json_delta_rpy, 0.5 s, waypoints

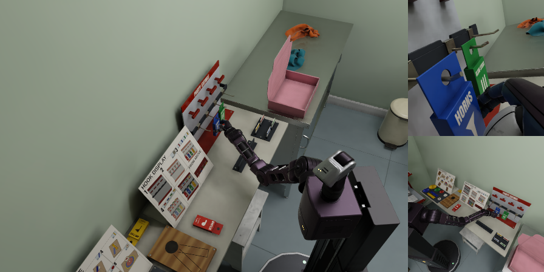R 409 -698 117, 71 -41 -57, -50 -86 0, 51, tips 12 7 104, 20 70 106, 5 70 105, -8 35 48, -18 34 44. Base. Camera 445 608 1527, 2 -66 -75, -100 4 -6

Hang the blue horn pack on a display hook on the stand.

{"arm": {"position": {"x": 13.7, "y": -8.5, "z": -2.0}, "grip": 0.44, "thumb": {"thumb_x": 0.4, "thumb_y": 15.1, "thumb_z": -1.7}, "index": {"index_x": -0.9, "index_y": -8.1, "index_z": -1.0}, "middle": {"middle_x": -0.5, "middle_y": -8.2, "middle_z": -1.7}, "ring": {"ring_x": -0.1, "ring_y": 0.1, "ring_z": -0.3}, "little": {"little_x": 0.3, "little_y": 0.0, "little_z": 0.0}}, "base": {"forward": 0.0, "left": 0.1, "turn_left": 0.0}}
